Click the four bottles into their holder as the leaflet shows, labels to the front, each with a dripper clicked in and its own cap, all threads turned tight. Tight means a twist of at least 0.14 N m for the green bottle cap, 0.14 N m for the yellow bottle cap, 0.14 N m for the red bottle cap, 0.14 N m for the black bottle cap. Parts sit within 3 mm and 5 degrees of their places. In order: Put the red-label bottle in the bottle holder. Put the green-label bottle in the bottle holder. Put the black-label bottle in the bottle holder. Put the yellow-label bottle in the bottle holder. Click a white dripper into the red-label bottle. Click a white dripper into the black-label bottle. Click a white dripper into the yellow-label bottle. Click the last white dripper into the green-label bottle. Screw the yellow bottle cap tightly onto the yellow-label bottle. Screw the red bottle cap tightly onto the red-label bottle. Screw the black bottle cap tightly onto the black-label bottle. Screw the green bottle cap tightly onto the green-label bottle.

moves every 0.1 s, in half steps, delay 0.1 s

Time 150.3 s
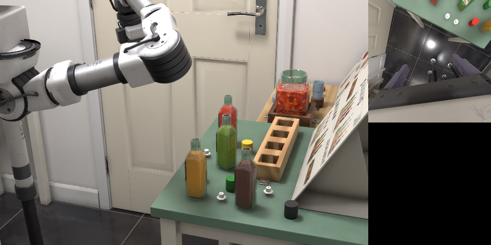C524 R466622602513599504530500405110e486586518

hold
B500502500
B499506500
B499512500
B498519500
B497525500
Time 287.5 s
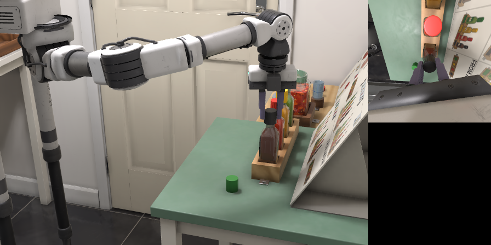C524 R547642560499600501599501486029e465593526

R502500500500618500500
R502500500500618500500
R502500500500618500500
R502500500500620500500
R502500500502620500500e500492502
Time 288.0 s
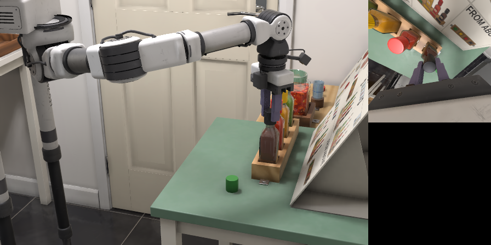C524 R547642560500600501539501408029e464590527

R502500500502618500500
R502500500502618500500
R502500500502618500500
R502500500502620500500
R502500500500620500500
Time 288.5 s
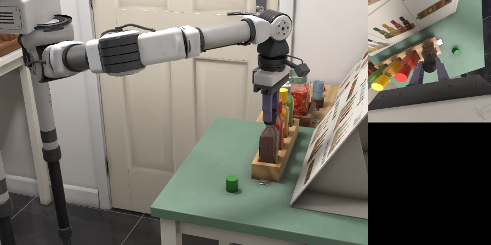C524 R547642560499600501440500420029e464586528

R502500500500618500500
R502500500500618500500
R502500500500618500500
R502500500500618498500
R502500500500618498500
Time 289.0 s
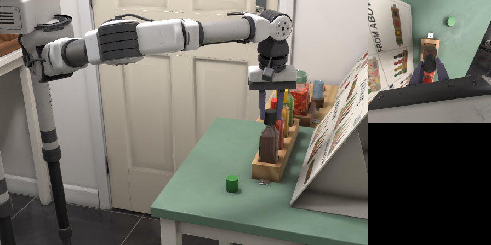C524 R547642560499600501401499513029e463581529

R502500500502610500500
R502500500500570500500
R502500500500528498500
hold
hold
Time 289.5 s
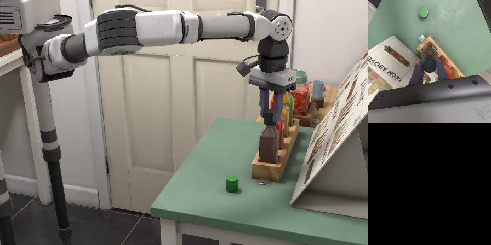C524 R547642560499600501435499576029e462576531

R502500500500500500511
hold
hold
hold
hold
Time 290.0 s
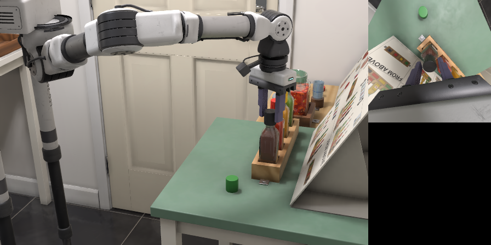C524 R547642561499600501436499576040e463576531

hold
R500500500500492500500
R500500500500452500500
R500500500500410500500
R500500498500388500500
R500500500500384500500
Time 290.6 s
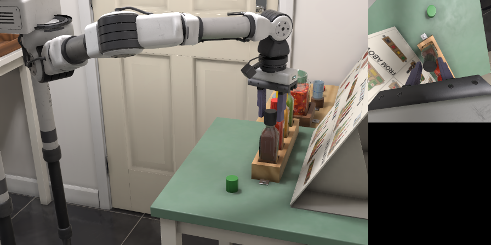C524 R547642561499600501415499552040e463578531

R500500500500384500500
R498500500500384498500
R500502500500382498500
R500500500500382500500
R500500502498382500500
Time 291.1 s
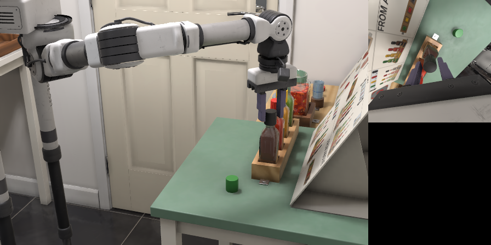C524 R547642560500600501412501453040e463584528

R500500500498384500500
R500502500500384500500e503526494
R500500500500384500500
R500500500500382500500
R500500500500382500500
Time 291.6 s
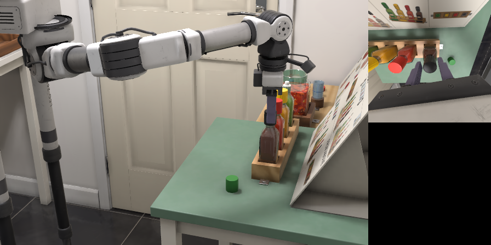C524 R547642560499600501496501400040e464589527

R500502500500382500500
R500500500500390500500
R500500500500430498500
R500500500500472500500
R500500500500496500500
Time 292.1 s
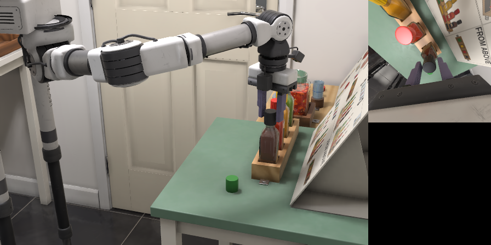C524 R547642561500600501578501437040e465592527

R500500500500500500460
hold
R500500500
hold
hold
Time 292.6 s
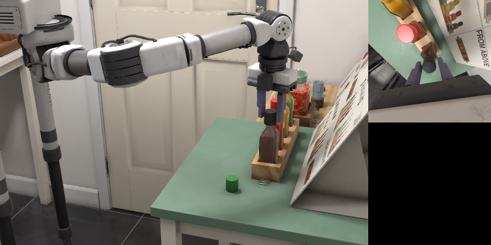C524 R547642560500600501579501439040e464592527

hold
R500500500500508500500
R500500500500542500500
R500500500500580500500
R500500500500600500500
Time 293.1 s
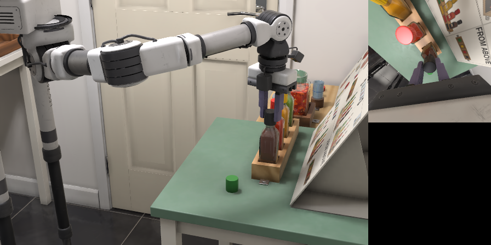C524 R547642561500600501572501430030e464592527

R500500500500604500500
R500500500500604500500
R500500500502604500500
R500500500502604500500
R500500500502604500500
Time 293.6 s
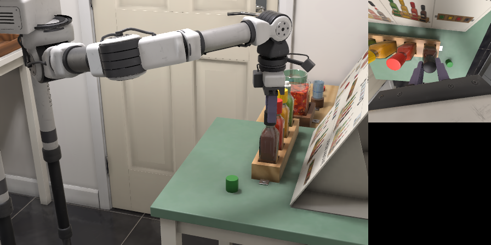C524 R547642560500600501489501401030e464588527

R500500500502604500500
R502500502502606500500
R502500502502606500500
R502500502502604500500
R502500502502604500500
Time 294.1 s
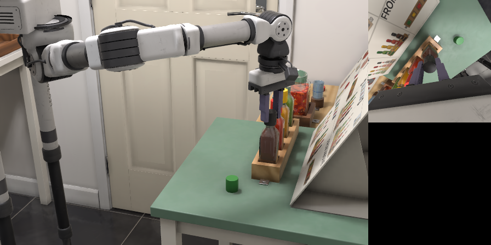C524 R547642560500600500413500450030e463584528

R502500502502604500500e497486504
R502500502500600500500
R502500502500594498500
R502500500500582498500
R502498498500566500500
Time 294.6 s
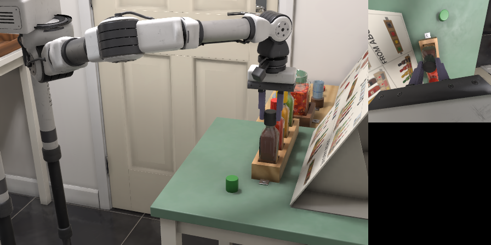C524 R547643561499600501407499536029e463580530

R502498500500542500500
hold
R500500498
hold
R500500498500502500520
hold
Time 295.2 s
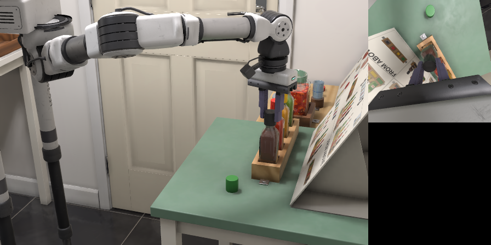C524 R547642561499600501422499562030e463578531

R500502498
hold
hold
hold
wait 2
R500492500500484500500
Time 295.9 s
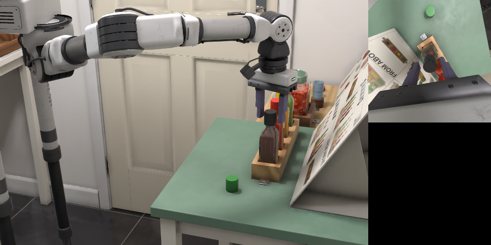C524 R547643560499600501422499563050e463578531

R499482496500464500500
R498470486500438498500
R498464475500418498500
R496468463500406500500
R493478456500402500500
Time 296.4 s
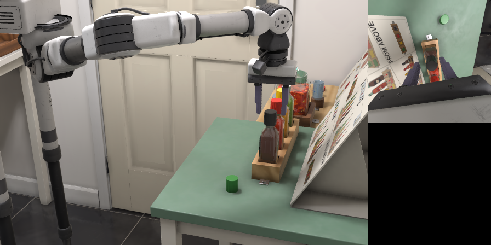C524 R547636557500600501402500520050e461578529

R491488452500400500500
R489498452498400500500
R488508458498400500500e485528477
R487516464498400500500
R488524472500400500500
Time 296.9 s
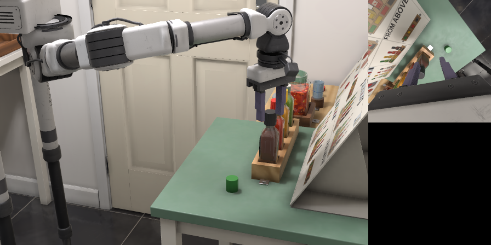C524 R544635545500600501423500436050e458583524

R487528480500400500500
R484532485500400500500
R479536489500400500500
R477538492500400498500
R475540494500400498500
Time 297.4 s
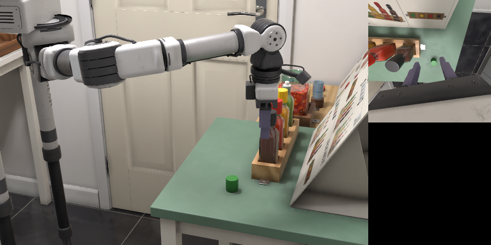C524 R540643541500600501502501400050e454590519

R470540497500400500500
R467540501500400500500
R463540502500400500500
R461542502500400500500
R461542502498402500500
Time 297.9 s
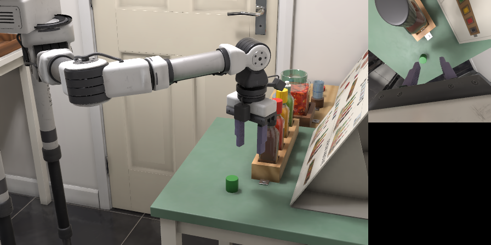C524 R531654541500600501579501439050e447597514

R463542504500402500500
R467542503500400500500
R473544504500402500500
R481540503500412500500e487528494
R488534502500428500500e491528495
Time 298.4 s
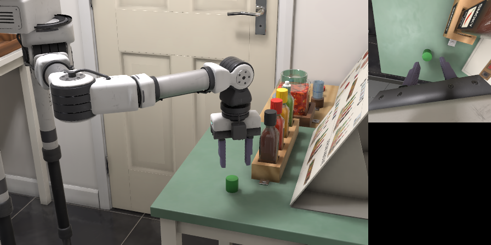C524 R523664542500600501598500522050e439604510

R494524501500450500500
R498512500500470500500
R500508500
R502500500500496500500
hold
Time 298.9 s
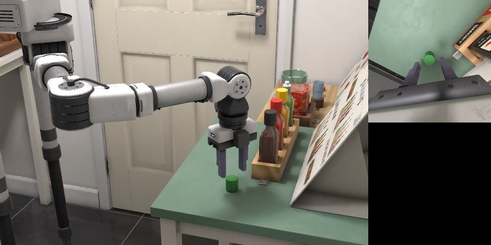C524 R522669542500600501586499552050e438608509

hold
hold
R500514498
R498526498498502500500
R498536500
R498536500
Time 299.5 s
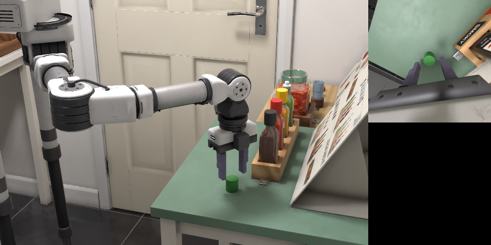C524 R522671542500600501586499552050e438609509

R500528500
R500514500500500500460
R500506500500500500460
R500504500500500500460
hold
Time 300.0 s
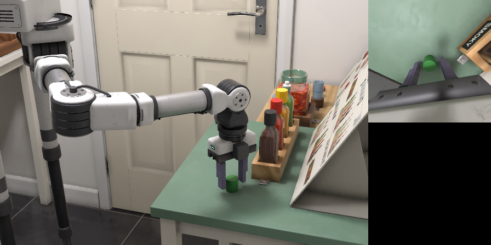C524 R522677542500600501586500551049e438612509

R500500500500500500466
hold
hold
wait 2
R500482500500494500500
R501462504500488500500
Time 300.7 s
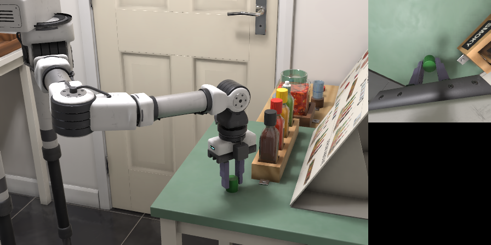C524 R522677542500600501586500552029e438612509

R508434515500478500500
R516416529500470500500
R524410544500466500500
R530414555500464500500
R534422568500464500500
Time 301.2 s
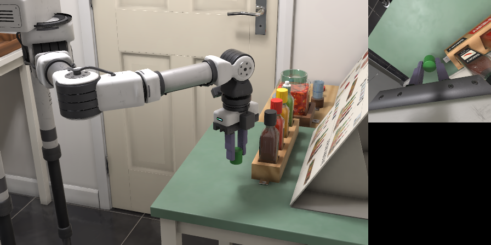C524 R525658549500600501571499570029e442603511

R537428574500464502500
R536434580500466500500
R536440582500466500500
R537444587500466500500
R539450589500466500500
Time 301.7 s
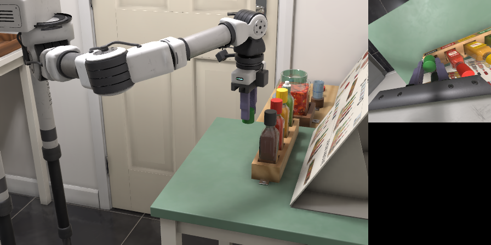C524 R535641568500600500546500589029e457594520

R543454590500466500500
R547460590500466500500
R551468591500466500500
R557474590500466498500
R561482588500468498500
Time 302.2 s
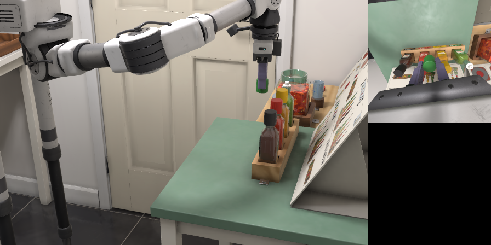C524 R547630591499600500517500599029e475589537

R566488587500468498500
R566500581500466500500
R564510573500464500500
R550526554500466498500
R535534536500468498500
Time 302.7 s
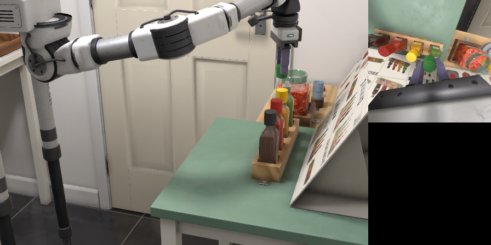C524 R563629612499600500486499599029e489588562

R518530517500478498500
R507520505500488498500
R502510500
R500504498500498500500
hold
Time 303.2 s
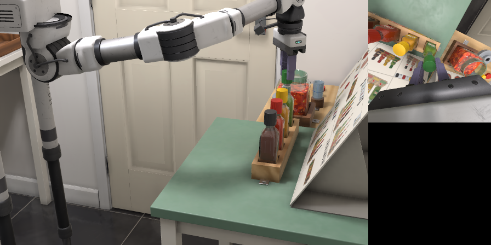C524 R567635615500600501472499596029e492592568

R500500500
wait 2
R500504500
R500510500
R500518500
R500526500
